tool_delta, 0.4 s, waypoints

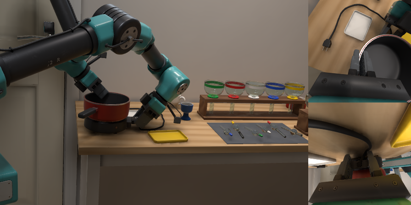R -16 473 1357, -62 78 -10, 17 0 -99, 37. L -158 393 1408, 63 70 32, 45 1 -89, 7. Camera 500, 2 28 96, 100 -8 0

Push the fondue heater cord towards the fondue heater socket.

R499504503500500499490 L502500502500502498493
